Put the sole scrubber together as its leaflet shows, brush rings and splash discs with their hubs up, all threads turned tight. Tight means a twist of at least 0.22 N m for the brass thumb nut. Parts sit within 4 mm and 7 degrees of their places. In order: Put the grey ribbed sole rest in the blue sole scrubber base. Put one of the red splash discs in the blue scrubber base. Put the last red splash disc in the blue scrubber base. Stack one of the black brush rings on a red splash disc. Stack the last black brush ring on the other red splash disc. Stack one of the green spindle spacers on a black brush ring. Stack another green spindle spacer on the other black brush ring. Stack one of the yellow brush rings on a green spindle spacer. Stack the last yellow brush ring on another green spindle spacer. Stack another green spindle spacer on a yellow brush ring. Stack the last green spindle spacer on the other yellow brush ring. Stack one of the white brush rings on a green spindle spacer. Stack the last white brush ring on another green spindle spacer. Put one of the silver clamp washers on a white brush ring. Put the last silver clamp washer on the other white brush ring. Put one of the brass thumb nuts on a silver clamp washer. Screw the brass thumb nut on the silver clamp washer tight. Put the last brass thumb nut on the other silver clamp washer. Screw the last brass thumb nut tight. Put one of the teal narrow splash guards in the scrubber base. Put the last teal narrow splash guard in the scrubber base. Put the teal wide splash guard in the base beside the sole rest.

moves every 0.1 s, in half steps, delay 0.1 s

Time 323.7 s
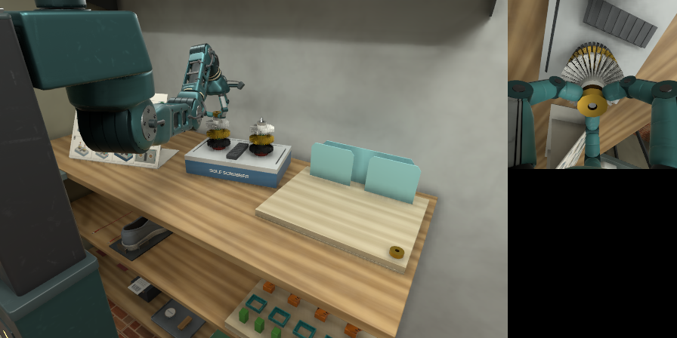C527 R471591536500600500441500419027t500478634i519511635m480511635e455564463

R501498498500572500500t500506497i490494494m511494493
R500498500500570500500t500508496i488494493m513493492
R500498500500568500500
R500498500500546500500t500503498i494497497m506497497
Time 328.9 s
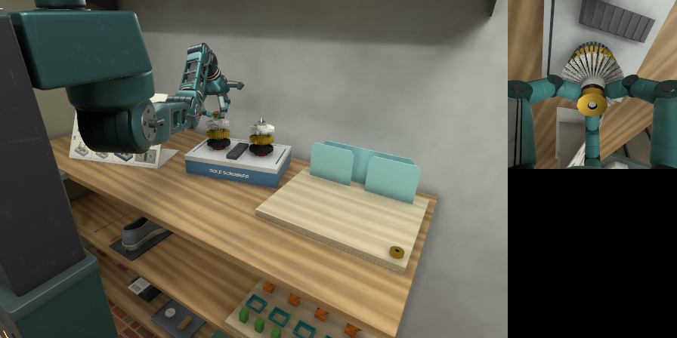C527 R471591536500600500456500410031t500477636i521512636m479512636e456566463

Rt500504497i494496496m507496496
Rt500507496i490494493m511494493
Rt500507496
Rm511494493
R500498500500518500500i491495494
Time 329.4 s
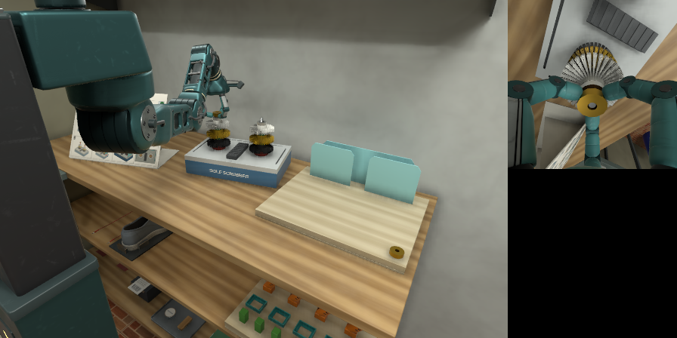C527 R471591536500600500461500408028t500478635i519511635m480512635e457566462

R500498500500546500500
R501498498500566500500
R500498500500574500500
R500498500500572500500
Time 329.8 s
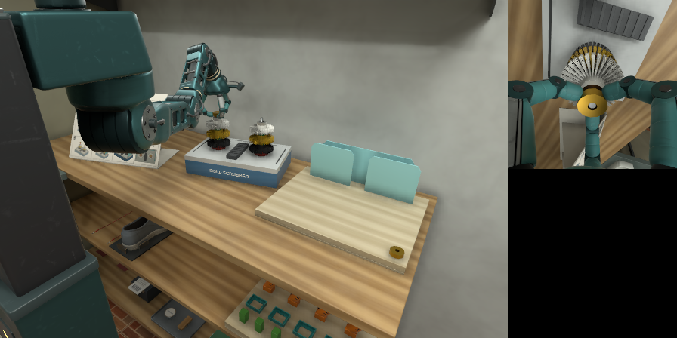C527 R471591536500600500430500429028t500478635i519511635m480512635e453561464

R500498500500568500500t500507496i489494493m512492492
R500498500500556500500t500505498i493496496m508495495
R500498500501530498500t500501500i499499500m502499500
Rt500499500i501500500m499500500
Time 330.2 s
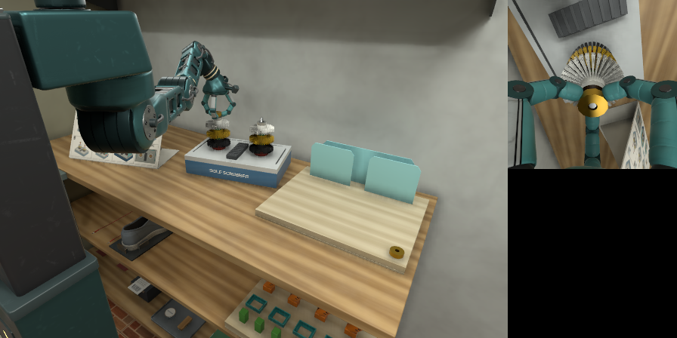C527 R471591536500600500406500467028t500479635i519511635m480512635e451549466

Rt500498500i501501500m499501500
Rt500498499i501501499m498501499
Rt500498499i501501499
hold
Rt500499500
R501500498500490500500
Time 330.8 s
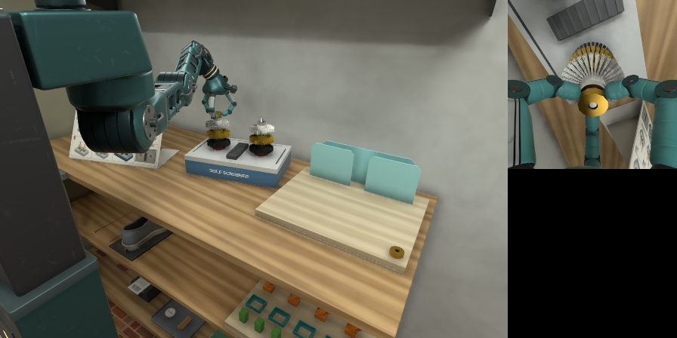C527 R471591536500600500405500468034t500475634i522512635m478513635e451549466

R501500498500462500500t500499501i501501501m500500501
R500500500500438500500t500498501m499500501
R502500501500426500500t500503502i498499502m502499501
R503500499499410502500t500502500i499499500m502499499
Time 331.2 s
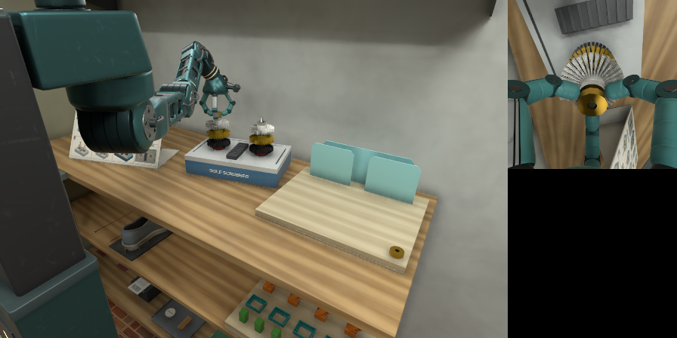C527 R471591536500600500421500439035t500474635i522513635m477513636e453561464

R501500498500410500500t500500501i500500501m500500501
R502500501500446500500t500499500i499499500m501500500
Rt500504498i494497497m506497497
Rt500508496i489494494m511494494
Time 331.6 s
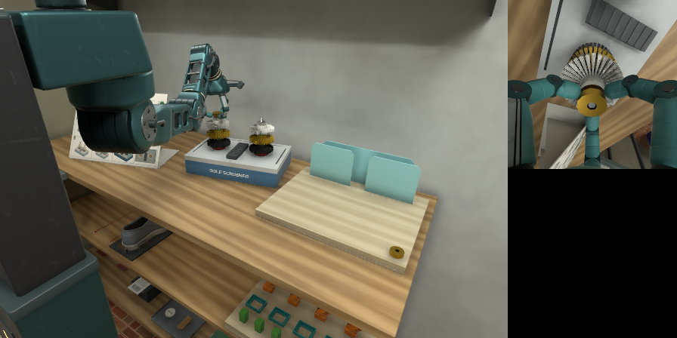C527 R471591536500600500460500408033t500475636i521512636m478513636e457566463

Rt500508496
R500498500502500501500t500508496i489494493m511494493
R500498500502510501500
R500498500500538500500
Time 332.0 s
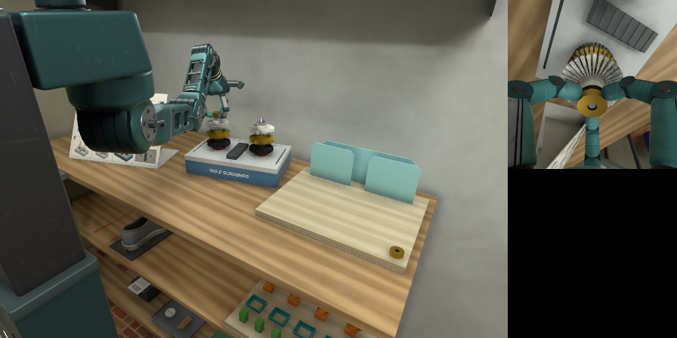C527 R471591536500600500460500409027t500478635i518511635m480512635e457566462

R500498500500562500500i491495494
R500498500500572500500
R500498500498572499500t500508495i489494493m512493492
R500498500498570499500t500509495i487493492m514492491
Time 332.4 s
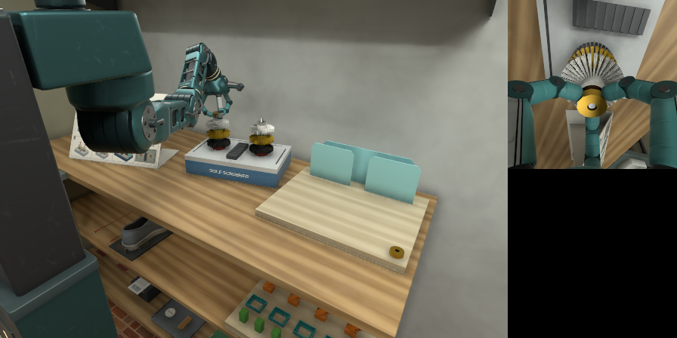C527 R471591535499600500423500436027t500478635i518511635m480512635e453559464

R499498502500564500500t500508496i490494494m512493493
R500496500501538498500t500503499i496498498m504498498
R500496500501512498500t500499500i501500500m499500500
Rt500499500m499501500
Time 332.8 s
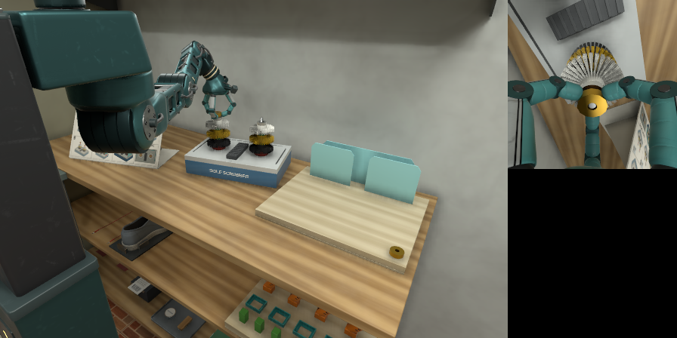C527 R471591535500600500405500468028t500478636i519511635m480512636e451549466

Rt500498499i501501499m498501499
R500500500t500498499i501501499m498501499
Rt500497499i501501499
Rt500498500
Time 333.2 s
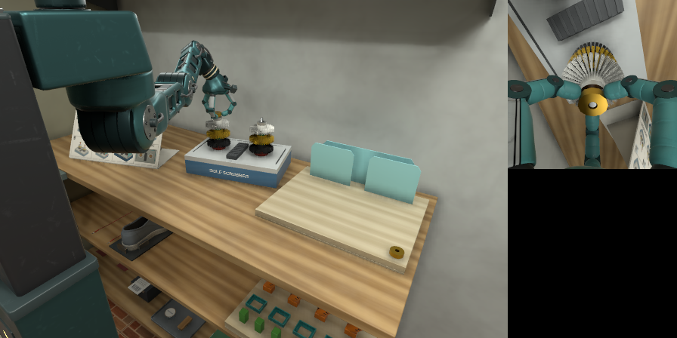C527 R471591536500600501405500468033t500475635i521512635m478513635e451549466

R500500500500496500500
R500500500500472500500
R501502498499446502500t500503501i499500501m501499501
R501502498500434500500t500504501i498499501m503498501
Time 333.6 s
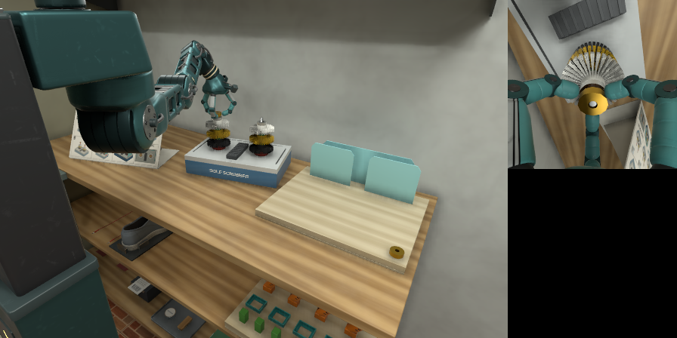C527 R471591536500600500411500454035t500474635i522512635m477513635e452557465

R502500501500436500500
R502500501500460500500t500500501i499500500m501500500
R501500498500486500500t500503498i494497497m505497497
Rt500507495i490494493m510494493
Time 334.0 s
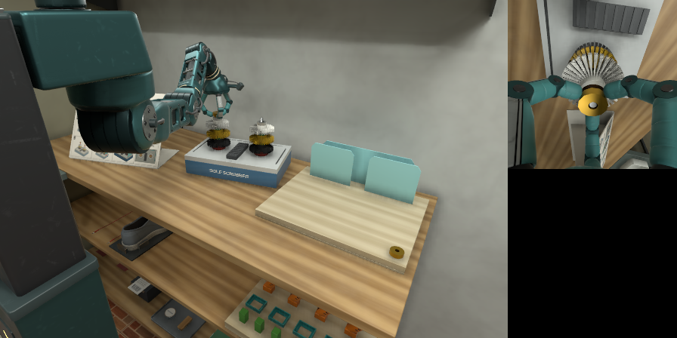C527 R471591536500600500434500425031t500477636i521512636m478513636e454563463

Rt500510494i487492491m514492491
Rt500507496i491495494m510494494
R500498500500504500500i491495495m510494494
R500498500500528500500
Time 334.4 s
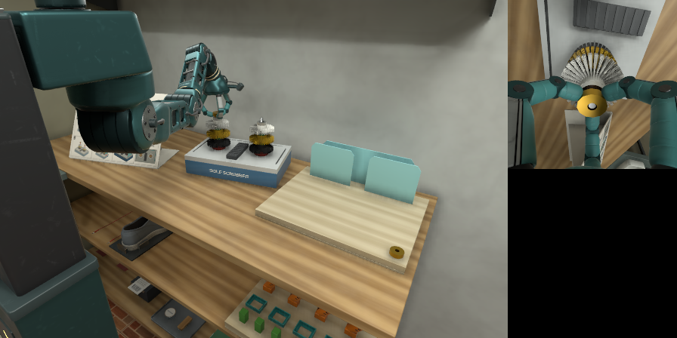C527 R471591536500600500434500425027t500478635i518511634m480512635e454563464

R500498500500556500500
R500498500500566500500
R500498500500564500500
R500498500500540500500
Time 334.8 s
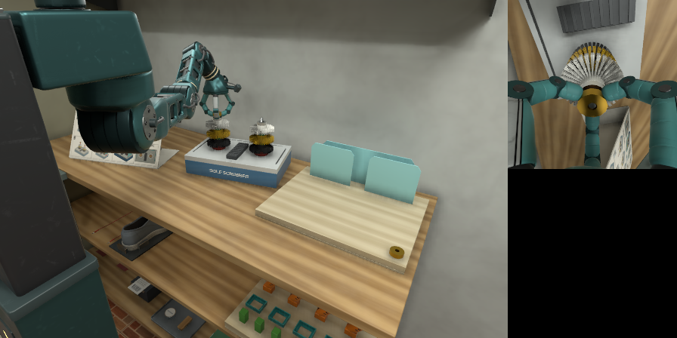C527 R471591536500600500410500457028t500478635i519511635m480512635e451552465

R500498500500514500500
hold
hold
Rt500504498i495497497m506496497
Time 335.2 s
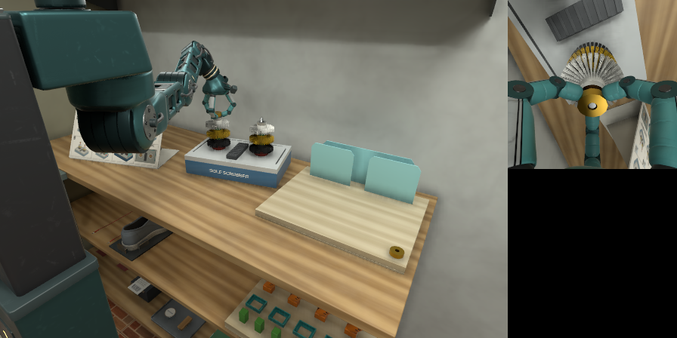C527 R471591536500600500405500468028t500478635i519511635m480512635e451549466

Rt500501500i499500500m501500500
Rt500499500i501500500m499500500
Rt500498500i501501500m499501500
Rt500498499i501501499m499501499
Rt500497499i502501499m498501499
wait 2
Rt500499501i501501501m500500501
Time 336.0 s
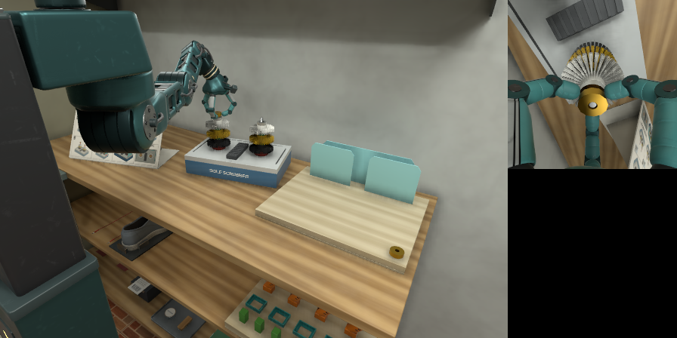C527 R471591536500600500405500468036t500473635i522513635m477514636e451549466

Rt500499501i502501501m500500501
Rt500499501
Rt500499501i501501501m499500501
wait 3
R500500500500488500500
R500500500500458500500
R500500500500436500500
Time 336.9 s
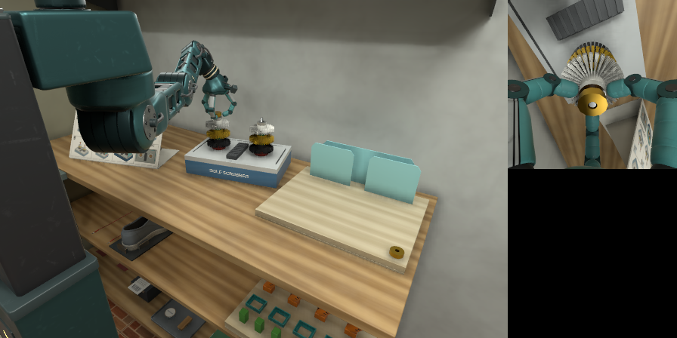C527 R471591536500600500408500460038t500472636i524514636m476514637e451554465

R503500499500424500500t500505500i496498500m504498500
R503500499500408500500
R502500501500414500500i496498500m504498500
R502498501502452501500t500502499i497498499m504498498
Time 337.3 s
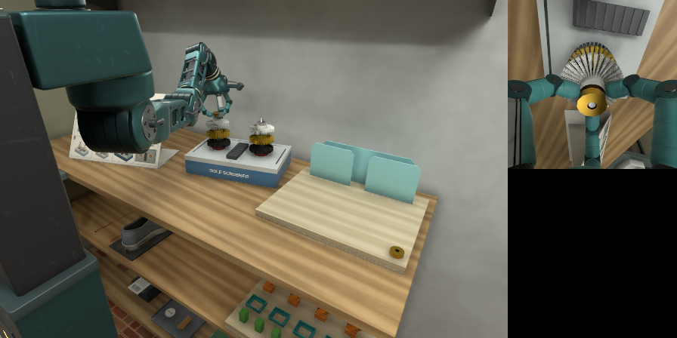C527 R471591536500600500449500414032t500476637i521512636m479512637e456565463

Rt500505496i492496495m509495494
Rt500508494i489494492m513493491
R500500500500500500500t500511493i486492490m515491489
Rt500508495i490494493m512493492
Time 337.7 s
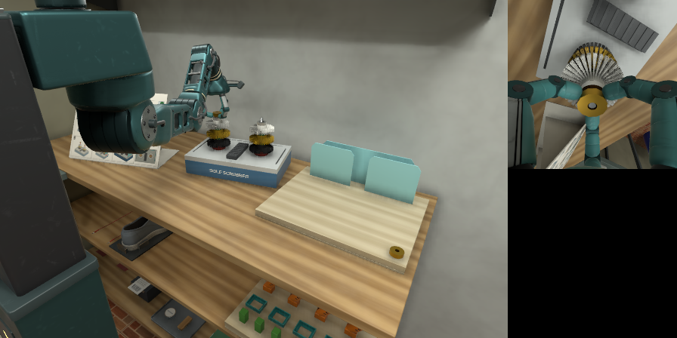C527 R471591536500600500460500408028t500478635i519511635m480511635e457566462

R500496500500512500500t500506497i491495495m510494494
R500496500500540500500
R500496500500564500500
R500498500500572500500t500507496i490494494m511493493
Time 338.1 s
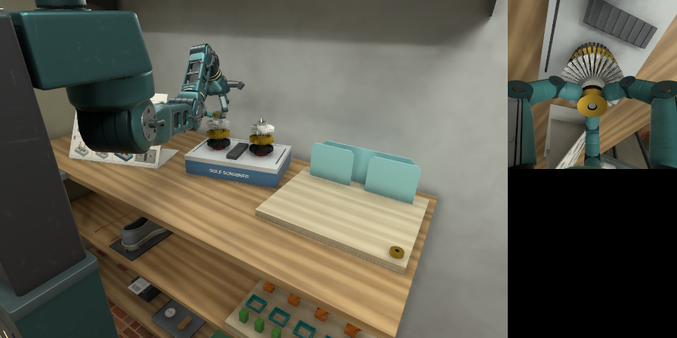C527 R471591536500600500443500418028t500478635i519511635m480511636e454564463

R500498500500572500500t500509495i488493492m513492491
R500498500500570500500t500510494i487492491m515491490
R500498500500562500500t500507496i490494494m511493493
R500496500499536497500t500502499i497498498m503498498
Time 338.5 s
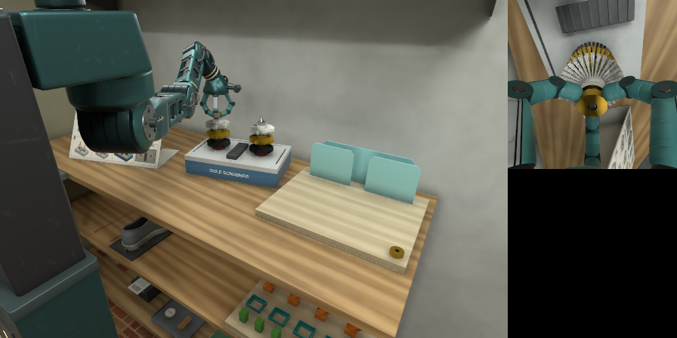C527 R471591536499600500409499459027t500478635i519511635m481511635e451552465

Rt500499500i501500500m499500500
Rt500498500i501501500m499501500
Rt500498500i501501500m498501500
Rt500498500i502501500
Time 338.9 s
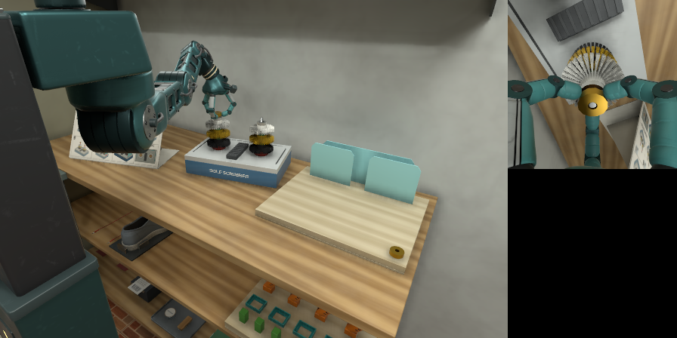C527 R471591536500600500405500468031t500476636i521512636m479512636e451548466

Ri501501499m498501499
hold
Rt500499500i501500500m499501500
Ri501501501
R500502500499494502500t500498501
R500502500499468502500i501501501
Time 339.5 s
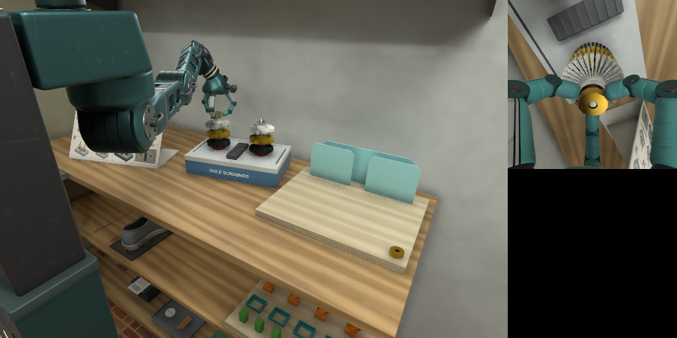C527 R471591536500600500406500467036t500474636i522513636m477513636e451549466

R501500498500442500500m500500501
R501500498502428501500t500503500i498499500m502499500
R502500501502412501500t500505500i496498500m504498500
R502500501500406500500t500502499i498499499m502499499
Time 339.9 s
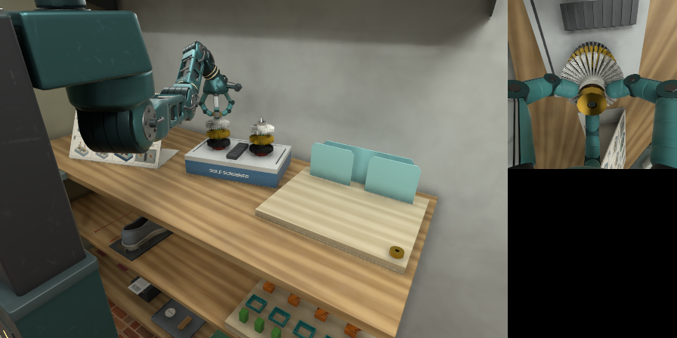C527 R471591536500600500430500429035t500474636i522513636m477513636e454563463

R502500501500438500500t500505497i493496496m507496496
R503500499500478500500t500509495i488493493m511493493
Ri488493493m512493493
R500498500t500509495i487493492m513492492
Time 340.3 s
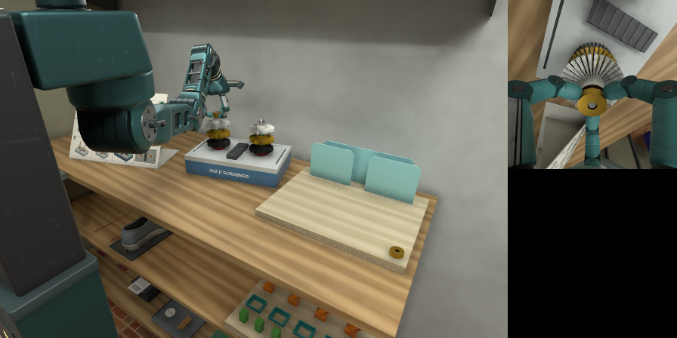C527 R471591536500600500461500408028t500478635i519511635m480511635e457566462

Rt500510494i486492490m515492490
R500498500502506501500t500506497i490494494m510494494
R501498498500532500500
R501498498500558500500
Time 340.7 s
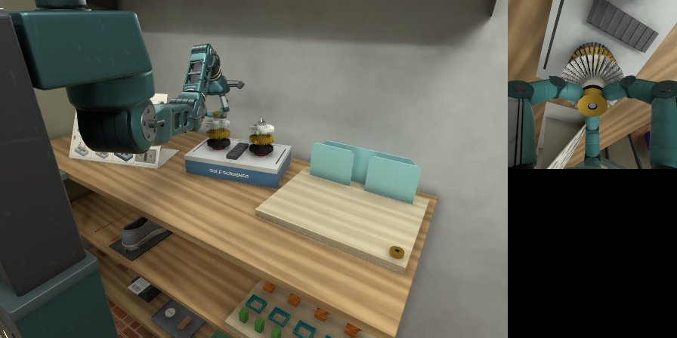C527 R471591536500600500456500410027t500479635i519511635m481511635e456565463

R500498500500570500500t500506496
R500498500500574500500
R500498500500570500500t500507496i489494493m511494493
R500498500500566500500
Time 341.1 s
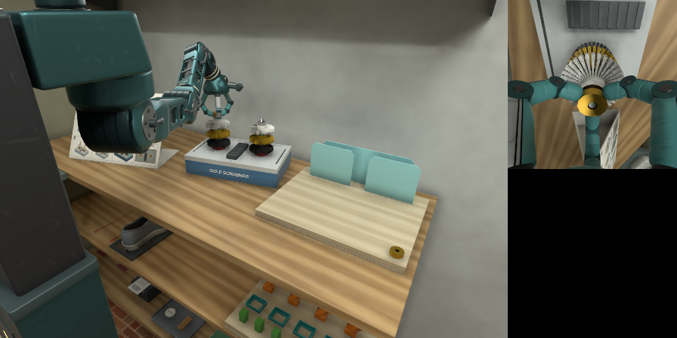C527 R471591536500600500417500445028t500478635i519511635m481511635e452556465

R500498500500544500500t500503499i495497498m505497498
Rt500499500i500500501m500500501
R500498500500502500500i501500500m499501500
Rt500498499i501501499m498501499
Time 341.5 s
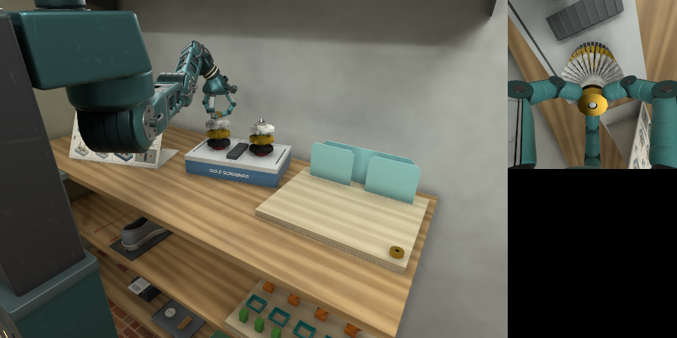C527 R471591536500600500405500468030t500477636i520512636m480512636e451549466

Rt500498499i502501499m498501499
hold
hold
Rt500499500
R500500500500478500500t500498501
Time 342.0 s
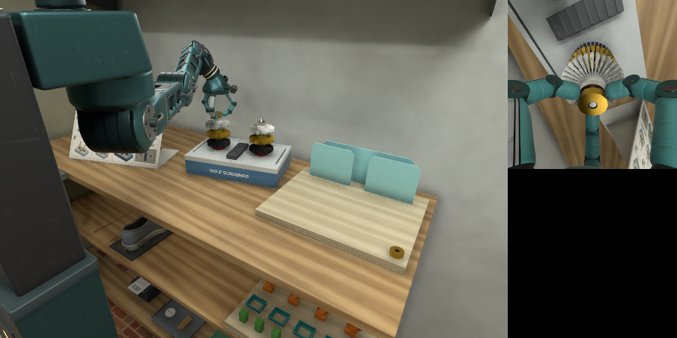C527 R471591536500600500405500468034t500475635i522513635m478513635e451549466

R500500500500448500500t500501502i500500501m500500501
R503502499500434500500t500500502
R503500499500434500500t500505499i495497498m505497498
R502500501500456500500t500503500i498499500m503499500
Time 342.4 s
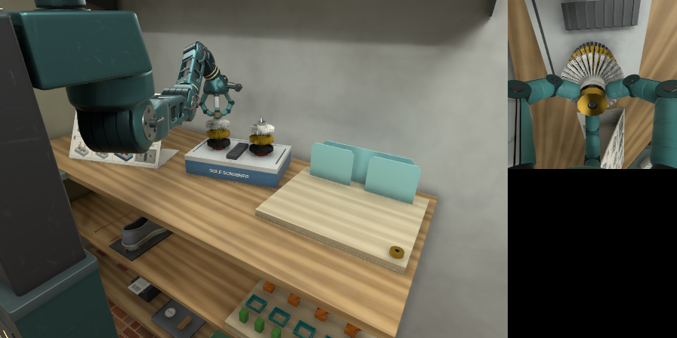C527 R471591536500600500428500430033t500475636i522513636m478513636e453562464

R500500500500482500500t500503498i496498498m504498498
Rt500506497i492496496m508495495
Rt500506496i491495495m509495494
Rt500507496i490494494m510494494
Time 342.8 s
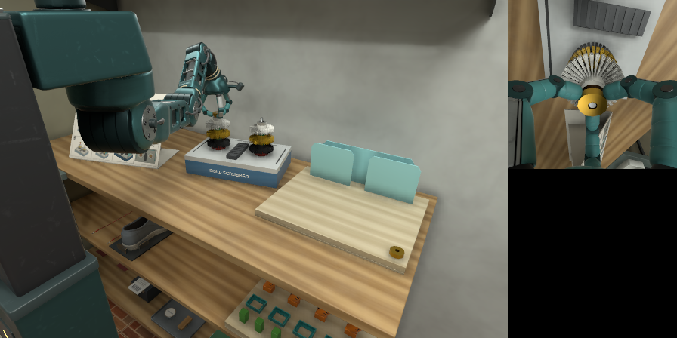C527 R471591536500600500434500425028t500478635i519511635m480511635e454563464

R500498500500502500500t500507496
R500498500500524500500
R500498500500552500500
R500498500500564500500
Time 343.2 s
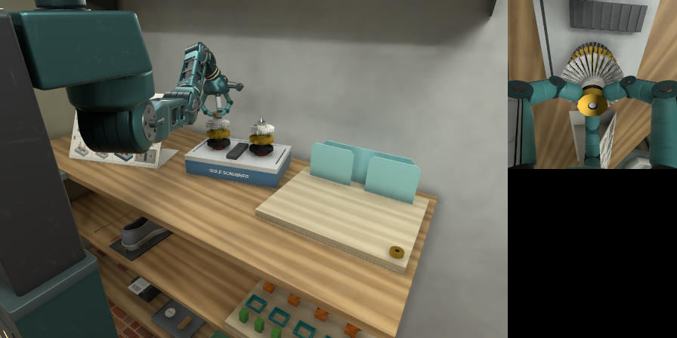C527 R471591536500600500421500439028t500478635i519511635m480511635e453559464

R500498500500566500500
R500498500501546498500
R500498500501518498500i490494494m510494494
hold
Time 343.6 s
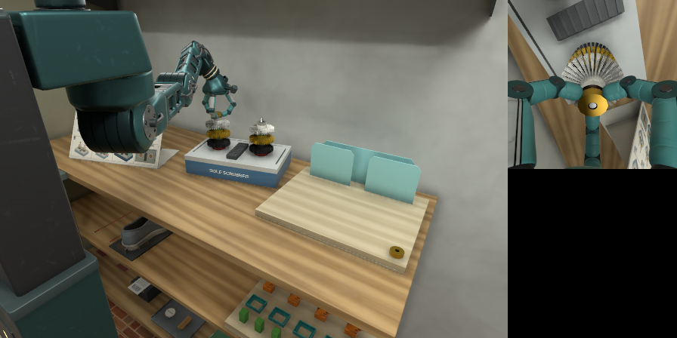C527 R471591536500600500405500468028t500478635i519511635m480511635e451549466

hold
Rt500504498i494496497m506496497
Rt500501499i498499499m502499499
Rt500499500i501500500m499500500
Rt500499500m499501500
Rt500498500i501501500m498501500
Rt500497500i502501500
Ri502501499m498501499
Rm499500499
Rt500499500i501500500m499500500
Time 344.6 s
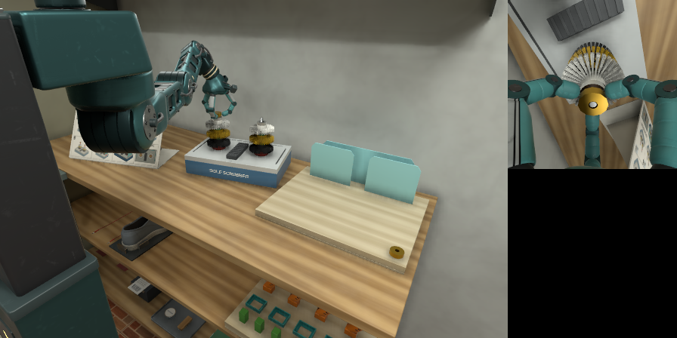C527 R471591536500600500405500468036t500473635i523513635m477513635e451548466

Rt500499500m499501501
Rt500499501i501501502
Rt500499501m499501501
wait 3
R500500500500496500500
R500500500500470500500
R501500498500444500500
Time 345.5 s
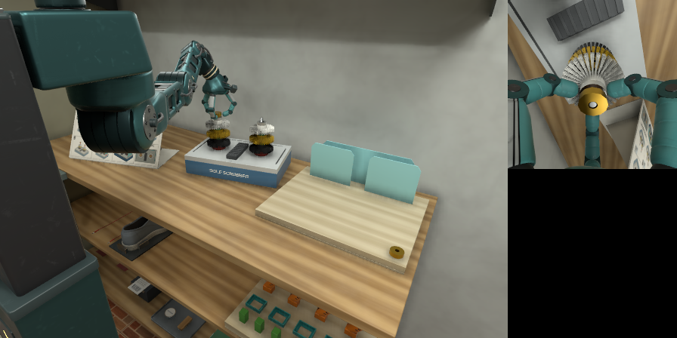C527 R471591536500600500407500464038t500472636i524514637m476514636e451553465

R501500498500430500500t500503500i498499500m501499501
R502500501499414502500t500505500i496497500m504498501
R502500501499404502500
R502500501502434501500t500501499i498499499m502499499
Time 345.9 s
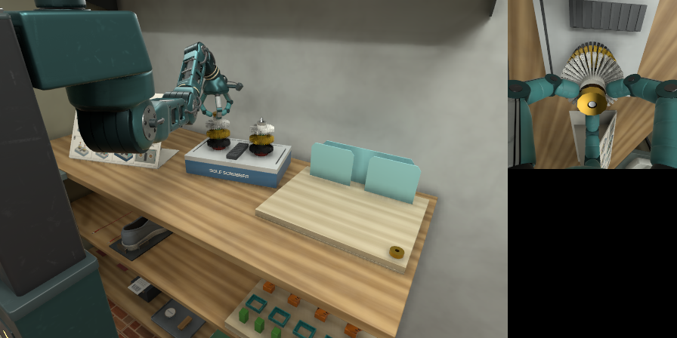C527 R471591536500600500443500418033t500476636i522513637m478513637e456565463

R502500501502476501500t500503497i494497496m505497496
R500500500500496500500t500506496i490494493m510494493
Rt500508495i488493492m512493491
Rt500507497i490494494m511494494
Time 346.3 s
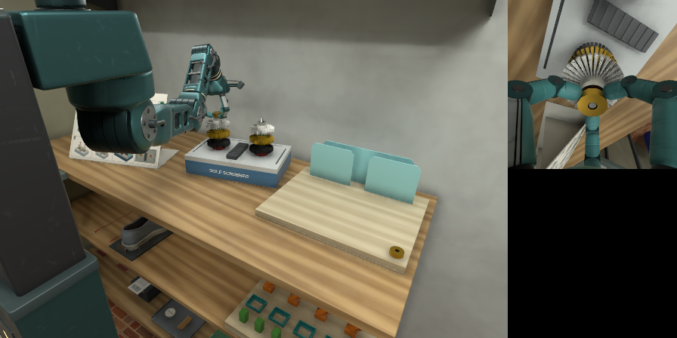C527 R471591536500600500461500408028t500478635i519511635m480511635e457566462

R501496498500504500500t500506497i490494494m510494494
R501496498500528500500
R501498498500558500500
R501498498500570500500
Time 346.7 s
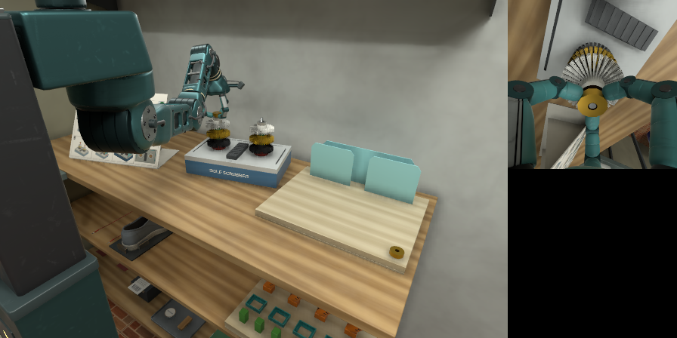C527 R471591536500600500447500415028t500479635i519511635m480512635e455564463

R500498500500572500500i489494493m512493493
R500496500500572500500i490494494m511494493
R500496500500568500500t500505497i491495494m510495494
R500496500501546498500t500502499i496498498m504498498
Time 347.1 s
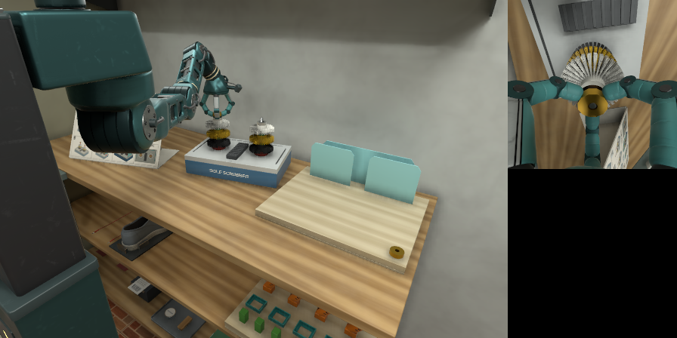C527 R471591536499600500411499455027t500479634i519511635m480511635e451552465

R500496500501518498500t500499500i499500500m499500500
Ri501500500
R500498500t500498500i501501500m499501500
Rt500498499i501501499m498501499
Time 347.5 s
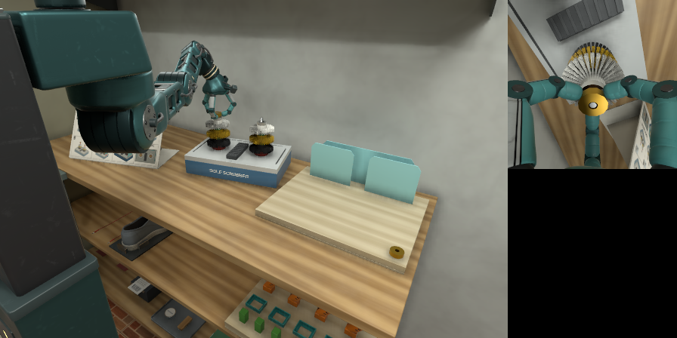C527 R471591536500600500405500468031t500477635i521512636m479512636e451549466

Rt500498500
hold
Rt500499500
R500502500500478500500
R500500500500450500500
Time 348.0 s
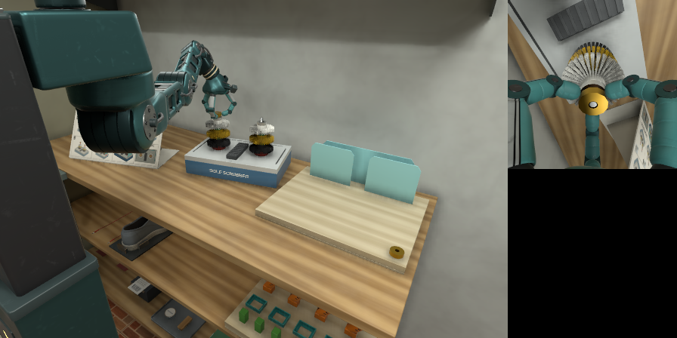C527 R471591536500600500408500462034t500475634i522513635m477513635e451552466

R501502498500434500500t500499502i501500501m499501501
R501500498500420500500t500503502i497499501m503498501
R501500498499404502500
R502500501500422500500
